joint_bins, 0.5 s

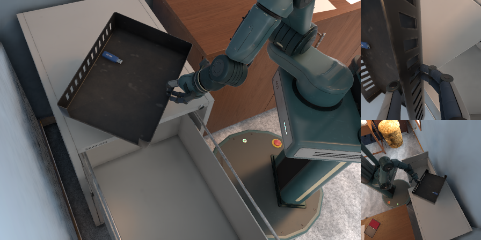R joints 45 -88 23 127 114 -37 115, 467 15 427, 50 -29 -81, -81 18 -56, 0, tips 0 -8 122, 10 5 122, -10 5 122. Torso joints 541. Camera 512 586 1134, -8 -56 -82, -99 -2 12

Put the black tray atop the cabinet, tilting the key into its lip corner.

125 166 150 95 127 100 127 0 128 128 128 128 128 128 128 128 128 128
